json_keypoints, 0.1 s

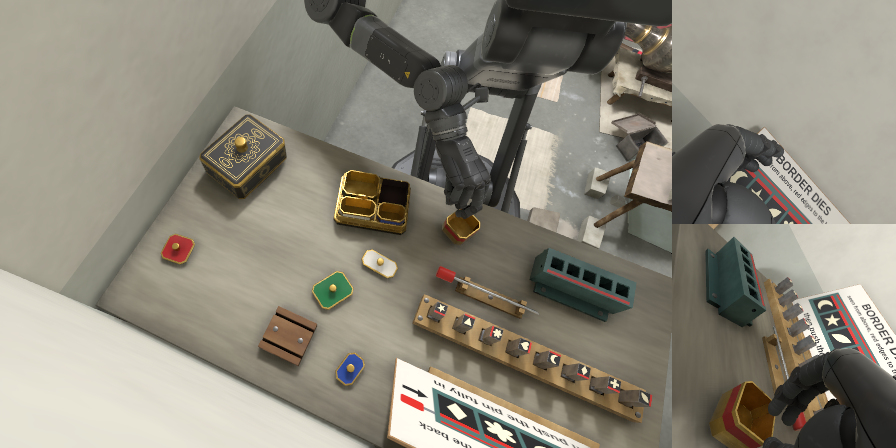R 346 -153 873, 37 -1 -93, 70 67 27, 17, tips 15 31 124, 24 63 125, 6 63 125, -10 41 66, -21 39 60. L 502 244 1104, 27 -96 1, -96 -27 -4, 96, tips 15 12 123, 21 -106 124, 4 -106 125, -13 -107 122, -28 -104 102. Base. Camera 735 -352 1580, -40 -3 -91, -14 99 3
{"right": {"points": [301.6, -151.7, 984.3, 333.4, -165.2, 867.9, 359.0, -140.7, 877.9], "thumb": [14.8, 30.8, 124.0], "index": [23.8, 62.6, 125.1], "middle": [6.4, 62.6, 125.4], "ring": [-9.8, 40.6, 65.8], "little": [-21.1, 39.0, 59.6]}, "left": {"points": [469.8, 359.8, 1102.5, 446.6, 228.6, 1101.8, 558.1, 260.0, 1106.7], "thumb": [15.0, 12.0, 123.1], "index": [21.1, -105.6, 124.2], "middle": [4.0, -106.2, 125.3], "ring": [-12.6, -106.9, 121.5], "little": [-28.1, -104.4, 102.2]}, "base": [0.0, 0.0, 0.000]}

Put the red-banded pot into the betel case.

{"right": {"points": [302.6, -150.3, 980.9, 334.5, -162.8, 864.4, 359.5, -138.1, 874.3], "ring": [-9.9, 40.5, 65.1], "little": [-20.9, 38.9, 59.7]}, "left": {"points": [469.5, 359.5, 1102.8, 446.2, 228.2, 1102.1, 557.8, 259.6, 1107.0]}}
